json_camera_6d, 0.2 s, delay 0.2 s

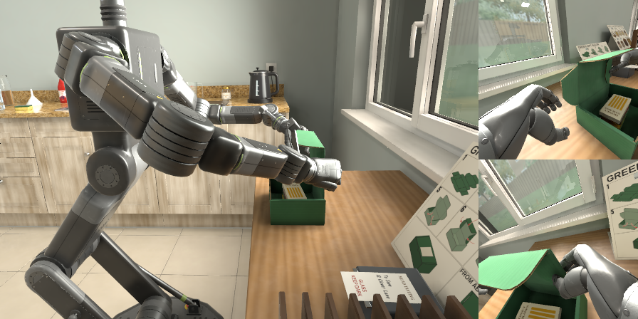R 227 37 918, 10 22 97, 99 -1 -10, 0, tips 16 42 120, 17 57 124, 3 58 125, -12 59 120, -27 55 109. L 218 -29 1202, 7 93 -37, -84 25 48, 43, tips 14 -17 125, 21 -76 126, 4 -75 125, -13 -76 122, -27 -79 109. Base. Camera 1216, -3 -96 -29
{"right": {"position": [0.227, 0.037, 0.918], "rotation": [0.008, -0.976, 0.216, 0.995, -0.015, -0.103], "gripper": 0.000, "thumb": [0.016, 0.042, 0.120], "index": [0.017, 0.057, 0.124], "middle": [0.003, 0.058, 0.125], "ring": [-0.012, 0.059, 0.120], "little": [-0.027, 0.055, 0.109]}, "left": {"position": [0.218, -0.029, 1.202], "rotation": [-0.534, -0.278, -0.799, -0.843, 0.251, 0.476], "gripper": 0.043, "thumb": [0.014, -0.017, 0.125], "index": [0.021, -0.076, 0.126], "middle": [0.004, -0.075, 0.125], "ring": [-0.013, -0.076, 0.122], "little": [-0.027, -0.079, 0.109]}, "base": [0.000, 0.000, 0.000]}

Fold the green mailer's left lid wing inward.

{"right": {"position": [0.224, 0.049, 0.922], "rotation": [0.026, -0.974, 0.223, 0.995, 0.004, -0.098], "gripper": 0.000, "thumb": [0.020, 0.071, 0.104], "index": [0.020, 0.036, 0.114], "middle": [0.004, 0.047, 0.119], "ring": [-0.012, 0.057, 0.120], "little": [-0.027, 0.055, 0.109]}, "left": {"position": [0.250, -0.037, 1.200], "rotation": [-0.310, -0.455, -0.835, -0.947, 0.222, 0.231], "gripper": 0.043, "thumb": [0.015, -0.017, 0.125], "index": [0.021, -0.076, 0.126], "middle": [0.004, -0.076, 0.125], "ring": [-0.013, -0.076, 0.122], "little": [-0.027, -0.079, 0.109]}, "base": [0.000, 0.000, 0.000]}
